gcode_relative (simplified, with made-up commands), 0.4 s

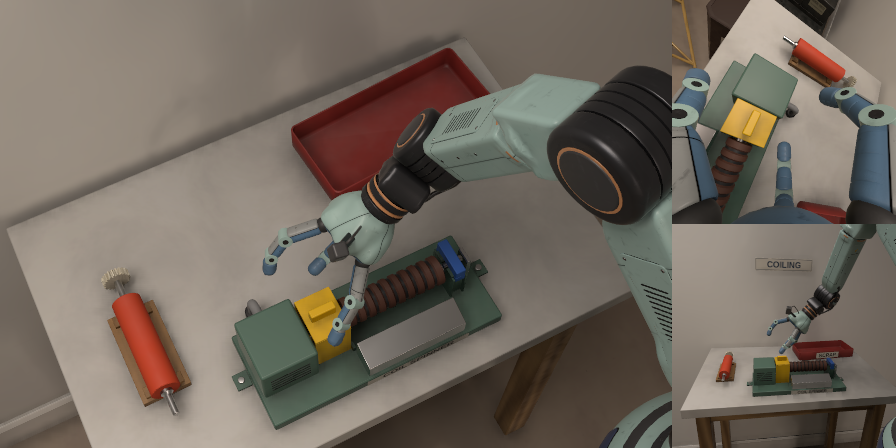R 487 -108 966, 50 49 -71, 70 -71 0, 107, tips 0 -86 145, 42 25 147, -42 25 147. Base. Camera 284 392 2109, 14 -45 -88, -96 -29 -1

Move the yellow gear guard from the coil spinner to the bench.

G91 G1 X-8.5 Y-10.6 Z-55.3 A-0.1 B0.0 C-0.7 S106.8
